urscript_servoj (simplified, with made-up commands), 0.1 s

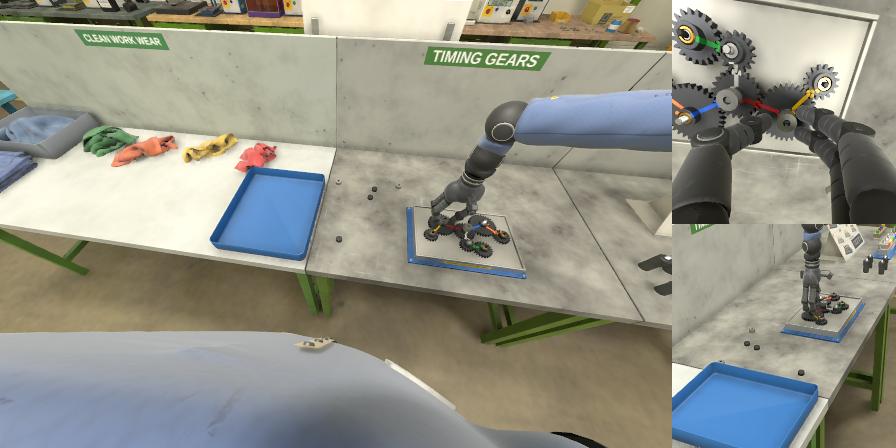R joints 103 34 -119 109 -66 3 57, 719 -174 76, 0 0 -100, -26 96 0, 29, tips 0 -27 177, 15 25 178, -15 25 178. Torso joints 716. Base. Camera 126 20 713, 54 21 -81, 35 -93 -1
servoj([1.8056, 0.5987, -2.0818, 1.8975, -1.1573, 0.0601, 0.9946])
rq_move(206)
set_thumb([0.000, -0.027, 0.177])
set_index([0.015, 0.025, 0.178])
set_middle([-0.015, 0.025, 0.178])
set_torso([0.716])
set_base([0.000, 0.000, 0.0000])

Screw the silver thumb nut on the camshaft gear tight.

servoj([1.8334, 0.5843, -2.1239, 1.8996, -1.1219, 0.0754, 0.5943])
rq_move(205)
set_thumb([0.000, -0.026, 0.177])
set_index([0.015, 0.026, 0.178])
set_base([0.000, 0.000, 0.0002])
